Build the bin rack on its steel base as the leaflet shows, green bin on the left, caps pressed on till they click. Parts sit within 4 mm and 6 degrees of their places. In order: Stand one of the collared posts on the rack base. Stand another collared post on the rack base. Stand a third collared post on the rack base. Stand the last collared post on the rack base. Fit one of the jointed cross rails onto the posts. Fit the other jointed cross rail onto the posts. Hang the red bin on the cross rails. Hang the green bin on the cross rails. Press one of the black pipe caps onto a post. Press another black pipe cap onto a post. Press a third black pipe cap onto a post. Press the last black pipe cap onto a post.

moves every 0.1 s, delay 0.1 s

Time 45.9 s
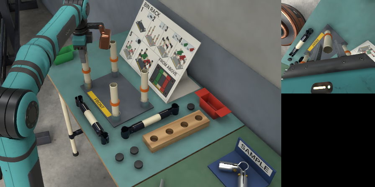C544 R442704522501600500502500600041

R496453489500505499500
R492464481499508499500
R487484470499513498500
R484503463498517497500
R484519459498520497500
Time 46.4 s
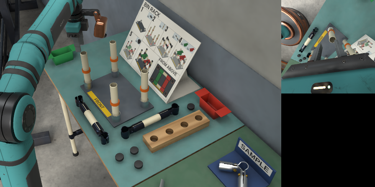C544 R439689515502600500514500599055

R486527459498521497500
R489532460497522496500
R494533460497522496500
R500534461497522496500
R506535461498522497500
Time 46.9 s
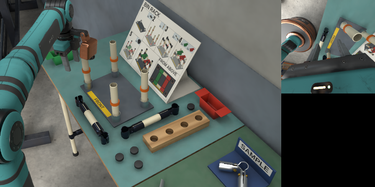C544 R434702498507600494545502589056

R512534462498522496500
R517534463498523496500
R522533466497523496500
R525532467497522497500
R527532468498520497500
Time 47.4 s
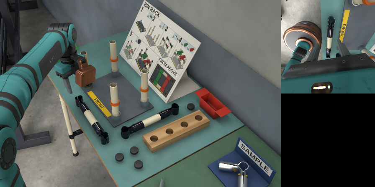C544 R441718482509599488573501569056

R527532469498517497500
R523530475499512497500
R517526482499507498500
R509519488499504499500
R505513493
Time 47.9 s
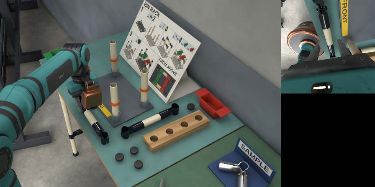C544 R451731471510598484585500552056

R502507497
hold
hold
hold
R499509499
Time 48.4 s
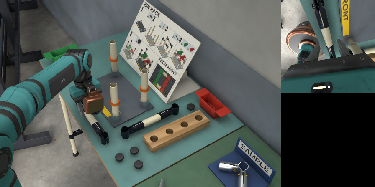C544 R451734470510598484586500551056

R499520500
R499527500501499500500
R499527500
R500522499
R500515499
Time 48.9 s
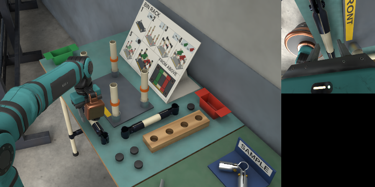C544 R451744471510598484585500552056

R500508499
hold
hold
R500499499500500500460
R500499499500500500460
